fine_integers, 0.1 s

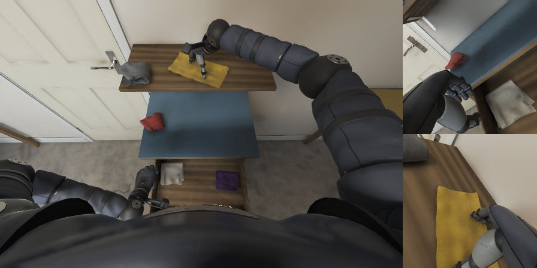R 693 14 1134, 1 1 -100, 86 50 2, 96, tips 16 -8 124, 21 104 125, 4 106 125, -13 107 121, -28 105 102. L 276 214 864, 21 0 -98, -98 0 -21, 34, tips 15 -22 124, 21 -72 126, 4 -71 125, -13 -72 122, -27 -74 109. Base. Head 0 62. Camera 114 0 1601, 47 0 -88, 0 -100 0
69275,1396,113442,15644,27163,238,9600,1550,-788,12356,2107,10444,12466,400,10615,12523,-1288,10687,12139,-2832,10456,10211,27615,21376,86364,-21145,21060,-2158,3422,1511,-2228,12425,2115,-7174,12573,385,-7126,12513,-1273,-7169,12150,-2749,-7353,10886,0,0,0,-16,10800

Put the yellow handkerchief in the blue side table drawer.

69346,1342,113347,15873,27021,250,9600,1479,-783,12353,2107,10563,12453,378,10673,12544,-1279,10613,12195,-2816,10381,10248,27621,21358,86368,-21145,21060,-2155,3462,1506,-2239,12425,2077,-7224,12490,368,-7103,12511,-1257,-7188,12114,-2753,-7356,10883,9,-1,0,-16,10798
